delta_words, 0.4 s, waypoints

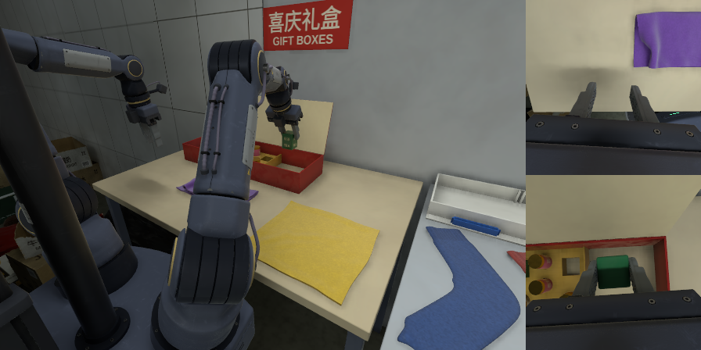R 90 281 905, 27 87 41, 83 0 -55, 41. L -360 263 815, 9 99 11, 76 0 -65, 48. Base. Camera 433, -1 44 90, 100 3 0

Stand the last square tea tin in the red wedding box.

R left 64 down 10 away 56 cw 1 close 8 L right 0 B500500500
